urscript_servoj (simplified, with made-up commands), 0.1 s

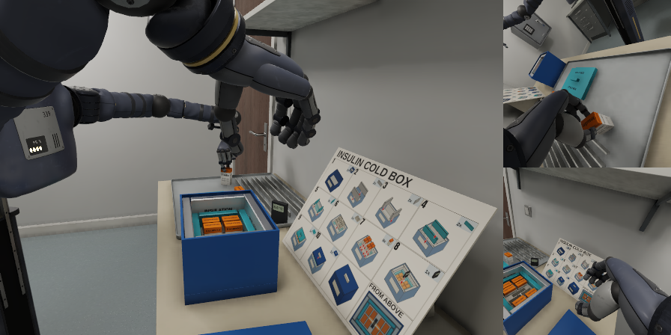R joints 93 35 -44 34 100 -89 -29, 685 -309 370, -5 47 -88, 78 57 26, 44, tips 15 17 124, 21 76 125, 4 76 125, -13 76 121, -27 79 109. L joints 78 73 -88 54 128 -93 -124, 460 547 79, 13 -2 -99, 18 98 0, 10, tips 15 -30 124, 16 -65 125, 6 -44 71, -10 -40 63, -21 -39 57. Torso joints 710. Base. Camera 723 -671 435, -12 95 -27, 99 13 2
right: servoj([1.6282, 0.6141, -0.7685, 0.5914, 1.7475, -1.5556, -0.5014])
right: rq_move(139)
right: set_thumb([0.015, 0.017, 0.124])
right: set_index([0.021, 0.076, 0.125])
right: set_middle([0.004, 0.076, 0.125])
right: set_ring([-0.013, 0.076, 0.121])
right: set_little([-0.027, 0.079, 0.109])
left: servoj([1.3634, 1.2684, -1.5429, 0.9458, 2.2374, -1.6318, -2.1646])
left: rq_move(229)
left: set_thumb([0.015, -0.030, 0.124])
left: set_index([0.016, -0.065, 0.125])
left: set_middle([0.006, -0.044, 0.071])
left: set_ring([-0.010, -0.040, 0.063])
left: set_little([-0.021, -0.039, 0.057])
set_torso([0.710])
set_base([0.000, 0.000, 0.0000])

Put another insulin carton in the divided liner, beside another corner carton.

right: servoj([1.6270, 0.6161, -0.7678, 0.5949, 1.7482, -1.5557, -0.5002])
right: rq_move(140)
right: set_thumb([0.015, 0.018, 0.124])
right: set_ring([-0.012, 0.077, 0.121])
left: servoj([1.4030, 1.3013, -1.5123, 1.0355, 2.2312, -1.6378, -2.0728])
left: rq_move(255)
left: set_thumb([0.016, -0.039, 0.122])
left: set_index([0.017, -0.056, 0.123])
left: set_middle([0.006, -0.044, 0.069])
left: set_ring([-0.010, -0.040, 0.060])
left: set_little([-0.020, -0.040, 0.054])
